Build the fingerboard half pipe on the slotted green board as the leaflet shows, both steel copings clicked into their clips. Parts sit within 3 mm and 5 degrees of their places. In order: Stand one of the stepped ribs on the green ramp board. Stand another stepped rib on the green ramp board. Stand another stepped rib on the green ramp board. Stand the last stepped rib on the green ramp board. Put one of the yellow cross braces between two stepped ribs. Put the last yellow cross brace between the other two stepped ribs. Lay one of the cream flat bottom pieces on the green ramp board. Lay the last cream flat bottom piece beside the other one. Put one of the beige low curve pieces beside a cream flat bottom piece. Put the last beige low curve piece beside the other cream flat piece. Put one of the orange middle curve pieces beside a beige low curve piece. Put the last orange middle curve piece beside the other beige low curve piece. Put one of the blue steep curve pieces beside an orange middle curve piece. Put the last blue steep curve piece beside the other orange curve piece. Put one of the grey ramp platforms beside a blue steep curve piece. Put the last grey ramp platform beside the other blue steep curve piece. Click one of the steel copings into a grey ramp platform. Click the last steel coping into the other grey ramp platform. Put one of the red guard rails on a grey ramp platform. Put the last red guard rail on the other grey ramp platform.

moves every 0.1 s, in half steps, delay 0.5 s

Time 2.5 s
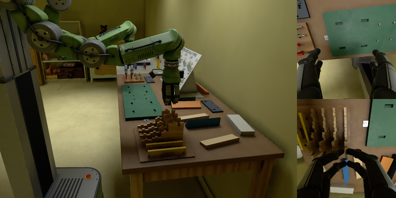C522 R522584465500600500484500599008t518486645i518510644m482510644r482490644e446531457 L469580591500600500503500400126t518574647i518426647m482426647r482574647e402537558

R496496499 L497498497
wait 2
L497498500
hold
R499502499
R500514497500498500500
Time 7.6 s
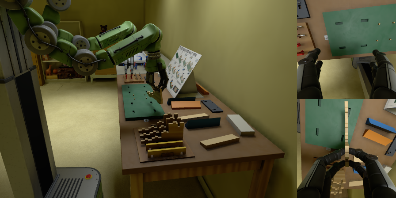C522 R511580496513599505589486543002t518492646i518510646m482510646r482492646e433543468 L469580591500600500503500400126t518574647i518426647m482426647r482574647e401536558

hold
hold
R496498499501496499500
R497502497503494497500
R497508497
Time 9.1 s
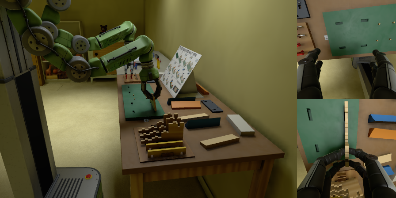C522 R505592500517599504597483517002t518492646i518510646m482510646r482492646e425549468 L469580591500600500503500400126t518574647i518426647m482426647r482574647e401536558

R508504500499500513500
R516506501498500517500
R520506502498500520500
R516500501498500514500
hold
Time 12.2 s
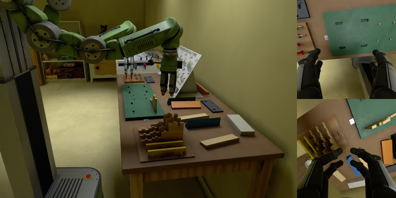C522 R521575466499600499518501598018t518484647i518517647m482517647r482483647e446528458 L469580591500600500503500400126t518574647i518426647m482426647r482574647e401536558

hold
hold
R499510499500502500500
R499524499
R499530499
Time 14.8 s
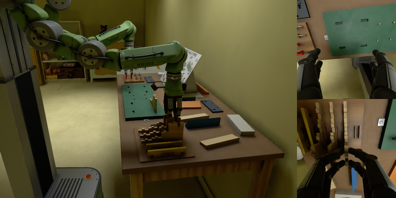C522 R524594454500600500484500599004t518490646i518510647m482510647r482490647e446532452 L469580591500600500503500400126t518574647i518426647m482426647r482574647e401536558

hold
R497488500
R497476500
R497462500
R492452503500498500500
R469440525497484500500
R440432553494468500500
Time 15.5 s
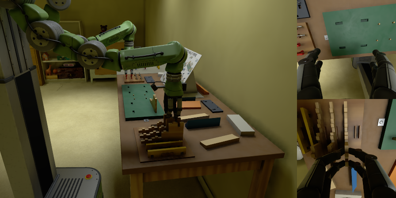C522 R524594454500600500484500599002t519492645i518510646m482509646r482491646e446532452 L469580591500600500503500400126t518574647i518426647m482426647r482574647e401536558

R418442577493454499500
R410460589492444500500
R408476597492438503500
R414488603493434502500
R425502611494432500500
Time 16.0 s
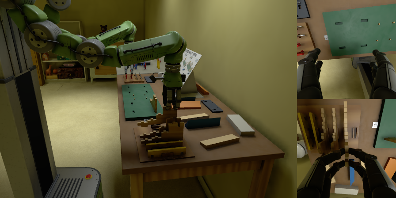C522 R521584456500600500480501598002t519492645i518510646m482509646r482491646e444531453 L469580591500600500503500400126t518574647i518426647m482426647r482574647e401536558

R435510615497432500500
R447514620499434499500
R460518623500436494500
R470520627501442493500
R478520627503448494500
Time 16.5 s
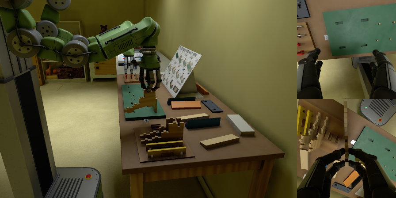C522 R499574480504600493434508575002t519492645i518510646m482509646r482491646e426533463 L468580591500600500503500400126t518574647i518426647m482426647r482574647e401536558

R487518621503456494500
R492516609504466496500
R495512585504480496500
R497510560503492497500
R498506528
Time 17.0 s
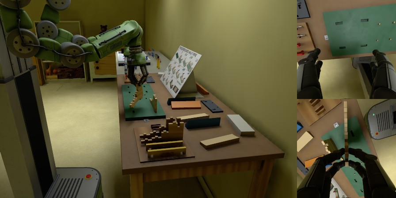C522 R487578513511599495404512525002t519492645i518510646m482509646r482491646e418536474 L469580591500600500503500400126t518574647i518426647m482426647r482574647e401536558

R499500507503500500500
hold
R498498496
hold
hold
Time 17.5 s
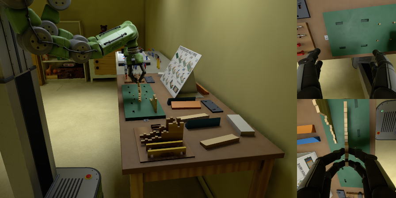C522 R485582538515599499401515499002t519492645i518510646m482509646r482491646e421534486 L469580591500600500503500400126t518574647i518426647m482426647r482574647e401536558

B501503501
B504511505
B509523511
B513535517
B516544520
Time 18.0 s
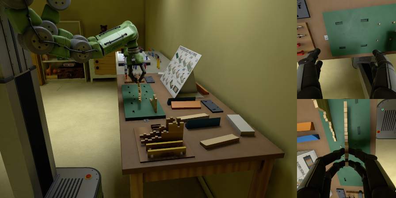C522 R485583541515599500401515499002t519492645i518510646m482509646r482491646e421534487 L469580591500600500503500400126t518574647i518426647m482426647r482574647e401536558

B518550523
B519552524
B518550523
B515545520
B513536517
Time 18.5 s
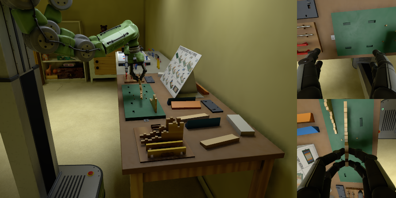C522 R487582551515599501401515496002t519492645i518510646m482509646r482491646e425534498 L469579601500600501506501400126t518574647i518426647m482426647r482574647e403536568

B509526513
B505514507
hold
hold
hold
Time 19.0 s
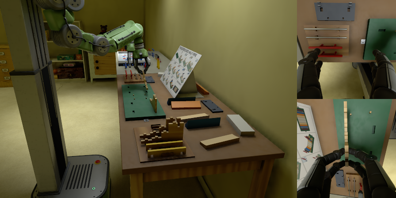C522 R491583588515599501402515488002t519492645i518510646m482509646r482491646e433534529 L469581636500600499513499401126t518574647i518426647m482426647r482574647e405536598

hold
hold
hold
hold
hold
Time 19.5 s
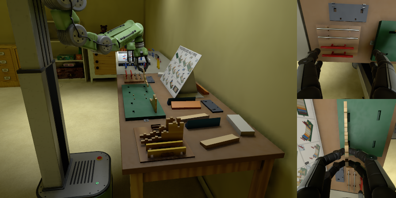C522 R491583601515599502402515485002t519492645i518510646m482509646r482491646e435534538 L468580648500600500517500401126t518574647i518426647m482426647r482574647e405536606

hold
R494510495
R491522498
R492524500
R494516500
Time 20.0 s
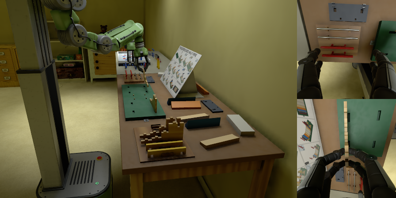C522 R491583601515599502402515485002t519492645i518510646m482509646r482491646e435534539 L468581649500600500517500401126t518574647i518426647m482426647r482574647e406536606

R496510499
R497502497501500499500
hold
hold
R498498496499498501500
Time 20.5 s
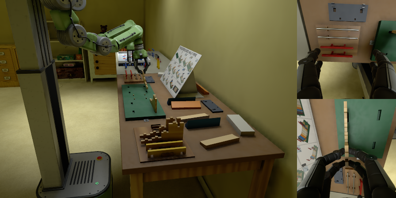C522 R490587601515599502402515485002t519492645i518510646m482509646r482491646e434536538 L468580648500600500516500401126t518574647i518426647m482426647r482574647e406536606

R498498496499498504500
R500506497
R500512497
R500512497
R499510499
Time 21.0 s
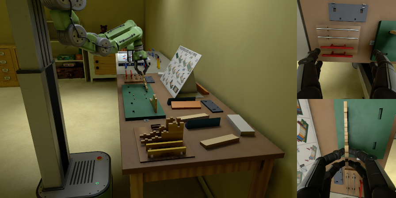C522 R490588601516599503402516485002t519492645i518510646m482509646r482491646e434537538 L468580648500600500517500401126t518574647i518426647m482426647r482574647e406536606

R497508497
R497504497
R494502497
R494500497
R494498497499500501500
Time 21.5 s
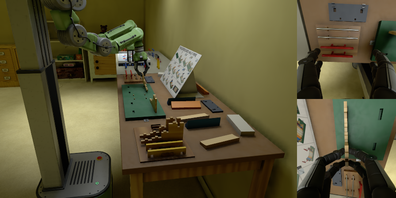C522 R490590600514599502402514484002t519492645i518510646m482509646r482491646e435537538 L468580648500600500517500401126t518574647i518426647m482426647r482574647e406536606

R494498497499500504500
R501502499500500508500
R508504500499500513500t500529481
R517506499497500519500
R521504501497500521500
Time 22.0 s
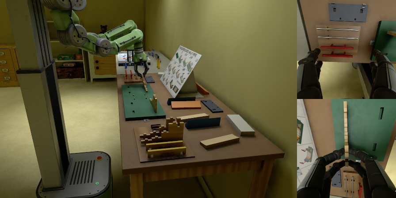C522 R489592600514599502402514484002t519492645i518510646m482509646r482491646e434537537 L468580648500600500517500401126t518574647i518426647m482426647r482574647e406536606

R514502499
hold
hold
hold
R500498497500500500500
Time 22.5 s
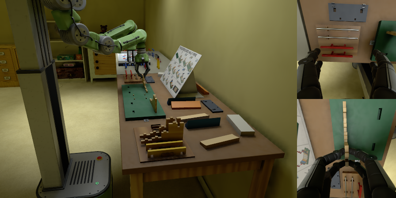C522 R491593601504600500401504484002t519492645i518510646m482509646r482492645e439534540 L468580648500600500517500401126t518574647i518426647m482426647r482574647e406536606

hold
Rt500516492i500475486m500475486r500524487
R499498499t500499500i500499500m500499500r500501500
Ri500501500m500501500r500499500
Rt500499500i500501500m500501500r500499500
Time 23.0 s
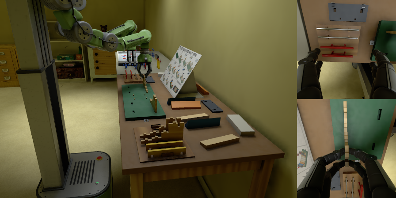C522 R492593601498600500401498484002t519492645i518510646m482509646r482492645e443531542 L468580648500600500517500401126t518574647i518426647m482426647r482574647e405536606

Rt500499499i500501499m500501499r500499499
Rt500498499i500502499m500502499r500499499
R500492497t500495500i500505500m500505500r500495500
R500482497t500494501m500505500r500494500
R498466487500504500500t500496501r500496500
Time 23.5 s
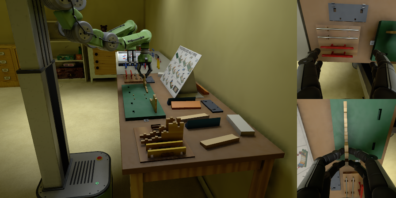C522 R493593601498600499401498484006t519489646i518511647m482511647r482489646e443531543 L468580648500600500517500401126t518574647i518426647m482426647r482574647e406536606

R497448473500510500500i500501500r500498501
R502440442501522499500
R507448403499534499500
R512460378499542499500
R516470371499546499500
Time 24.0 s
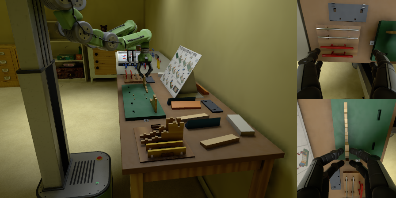C522 R493592601498600500401498484015t519485646i518516646m482516646r482485646e443530543 L468580648500600500517500401126t518574647i518426647m482426647r482574647e406536606

R520480366497548497500
R524488367497550497500
R530494367497550497500
R533496370499548499500
R534498368499546499500
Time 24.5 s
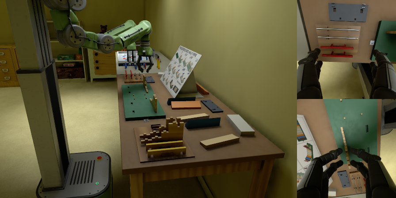C522 R494579582500600500400500508018t519483646i518517646m482517646r482483647e439533530 L468580648500600500517500401126t518574647i518426647m482426647r482574647e406536606

R536500367497546500500
R534504368499544501500
R534504368500542500500
R534504368500538500500
R533506370499536501500
